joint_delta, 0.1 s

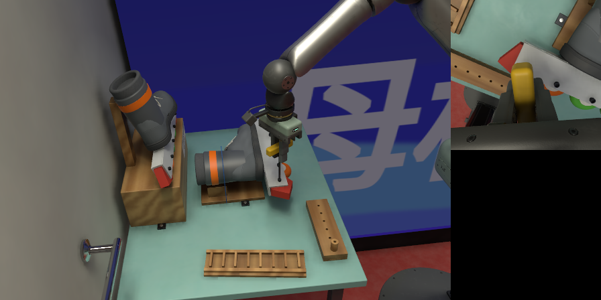R joints 34 41 44 93 -32 60 -10, 589 -36 201, -1 0 -100, 50 -87 0, 17. Torso joints 582. Base. Camera 750 792 833, -2 -81 -58, -99 8 -7

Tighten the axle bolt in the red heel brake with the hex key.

R468485447499541484730483 T501 B500500500
